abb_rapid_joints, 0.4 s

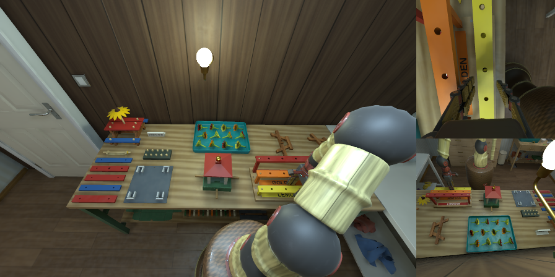R joints 64 5 40 105 0 30 47, 230 -412 106, 0 0 -100, -93 36 0, 56. Torso joints 236. Base. Camera 48 158 927, 63 -24 -74, -35 -94 0
MoveAbsJ [64.2,5.3,39.5,104.6,-0.2,30.2,47.1], vmax, fine, tool0;
g_MoveTo 56.4;
Set_torso [236.3];
Set_base [0.0,0.0,0.0];

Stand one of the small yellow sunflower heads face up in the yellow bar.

MoveAbsJ [62.9,0.2,35.2,105.7,0.9,38.4,47.0], vmax, fine, tool0;
g_MoveTo 70.4;
Set_base [0.1,0.0,0.0];
